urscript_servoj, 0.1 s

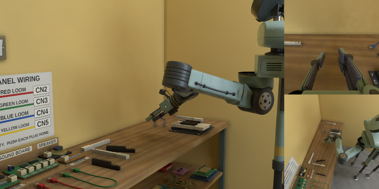R joints -43 107 95 140 138 72 -97, 691 -198 100, 77 -23 -60, -29 -96 0, 40. Torso joints 619. Base. Camera 315 1402 440, 25 -96 -14, -97 -26 0
servoj([-0.7425, 1.8736, 1.6510, 2.4517, 2.4137, 1.2605, -1.6953])
rq_move(171)
set_torso([0.619])
set_base([0.000, 0.000, 0.0000])

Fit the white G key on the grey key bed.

servoj([-0.9584, 1.8795, 1.6477, 2.4665, 2.4255, 1.0986, -1.5840])
rq_move(172)
set_torso([0.618])
